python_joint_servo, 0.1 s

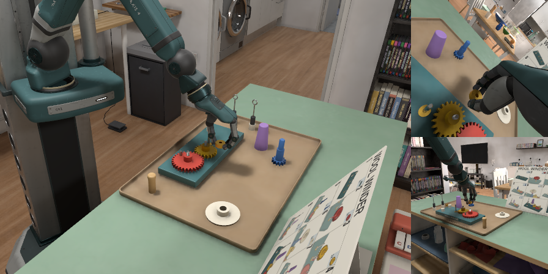R joints -29 26 115 1 1, 519 278 89, 1 1 -100, 88 47 1, 20, tips 15 27 124, 21 62 126, 4 63 125. Torso joints 569. Camera 1184 -315 640, -67 54 -52, 61 79 4
arm.servo_j([-0.504, 0.459, 2.010, 0.026, 0.013])
arm.gripper.move(0.020)
arm.move_thumb(0.015, 0.027, 0.124)
arm.move_index(0.021, 0.062, 0.126)
arm.move_middle(0.004, 0.063, 0.125)
torso.move(0.569)

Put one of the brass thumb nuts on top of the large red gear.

arm.servo_j([-0.442, 0.357, 2.124, 0.027, 0.010])
arm.gripper.move(0.005)
arm.move_thumb(0.016, 0.040, 0.121)
arm.move_index(0.021, 0.053, 0.123)
arm.move_middle(0.004, 0.058, 0.124)
